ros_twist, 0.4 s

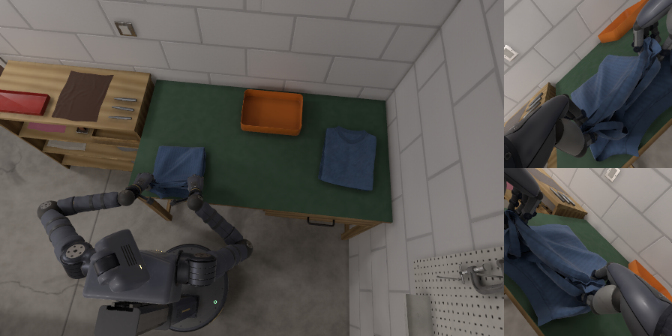R 487 -86 861, 18 5 -98, 95 25 18, 4, tips 15 46 123, 22 64 125, 4 66 125, -12 60 122, -28 61 109. L 485 127 861, 17 -4 -98, -96 23 -18, 0, tips 16 -32 123, 21 -47 125, 4 -47 125, -12 -47 122, -27 -49 109. Base. Camera 25 -410 2361, 36 2 -93, 7 -100 0

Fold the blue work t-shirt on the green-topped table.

right_twist: {linear: {x: -0.017, y: -0.003, z: -0.046}, angular: {x: 0.00, y: -0.04, z: 0.00}}
right_gripper: {position: 0.000}
right_thumb: {thumb_x: 0.000, thumb_y: 0.000, thumb_z: 0.000}
right_index: {index_x: 0.000, index_y: 0.000, index_z: 0.000}
right_middle: {middle_x: 0.000, middle_y: 0.000, middle_z: 0.000}
right_ring: {ring_x: 0.000, ring_y: 0.000, ring_z: 0.000}
right_little: {little_x: 0.000, little_y: 0.000, little_z: 0.000}
left_twist: {linear: {x: -0.018, y: 0.001, z: -0.043}, angular: {x: 0.00, y: -0.05, z: 0.00}}
left_gripper: {position: 0.000}
left_thumb: {thumb_x: 0.000, thumb_y: 0.000, thumb_z: 0.000}
left_index: {index_x: 0.000, index_y: 0.000, index_z: 0.000}
left_middle: {middle_x: 0.000, middle_y: 0.000, middle_z: 0.000}
left_ring: {ring_x: 0.000, ring_y: 0.000, ring_z: 0.000}
left_little: {little_x: 0.000, little_y: 0.000, little_z: 0.000}
cmd_vel: {linear: {x: 0.000, y: 0.000}, angular: {z: 0.000}}
